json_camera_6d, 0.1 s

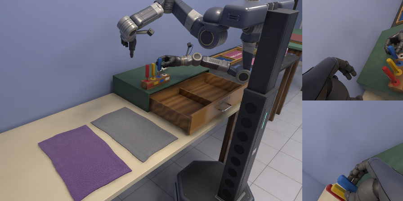R 55 -222 1433, -71 44 -55, -70 -38 60, 18, tips 15 30 124, 23 63 125, 6 63 125, -10 42 56, -22 41 51. L -99 -253 1228, -5 68 73, 3 74 -68, 46, tips 15 -17 124, 24 -77 125, 6 -77 125, -10 -40 66, -21 -39 60. Base. Camera 1538, 4 -87 -49
{"right": {"position": [0.055, -0.222, 1.433], "rotation": [-0.056, -0.817, -0.574, -0.702, -0.377, 0.604], "gripper": 0.018, "thumb": [0.015, 0.030, 0.124], "index": [0.023, 0.063, 0.125], "middle": [0.006, 0.063, 0.125], "ring": [-0.010, 0.042, 0.056], "little": [-0.022, 0.041, 0.051]}, "left": {"position": [-0.099, -0.253, 1.228], "rotation": [0.998, 0.016, 0.060, 0.029, 0.735, -0.677], "gripper": 0.046, "thumb": [0.015, -0.017, 0.124], "index": [0.024, -0.077, 0.125], "middle": [0.006, -0.077, 0.125], "ring": [-0.010, -0.040, 0.066], "little": [-0.021, -0.039, 0.060]}, "base": [0.000, 0.000, 0.000]}

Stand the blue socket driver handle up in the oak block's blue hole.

{"right": {"position": [0.054, -0.217, 1.435], "rotation": [-0.056, -0.817, -0.574, -0.702, -0.376, 0.604], "gripper": 0.003, "thumb": [0.016, 0.043, 0.120], "index": [0.022, 0.058, 0.123], "middle": [0.006, 0.056, 0.123], "ring": [-0.011, 0.042, 0.056], "little": [-0.021, 0.041, 0.051]}, "left": {"position": [-0.099, -0.253, 1.228], "rotation": [0.998, 0.015, 0.059, 0.029, 0.735, -0.677], "gripper": 0.046, "thumb": [0.015, -0.017, 0.124], "index": [0.024, -0.077, 0.126], "middle": [0.006, -0.077, 0.125], "ring": [-0.010, -0.040, 0.066], "little": [-0.020, -0.039, 0.060]}, "base": [0.000, 0.000, 0.000]}
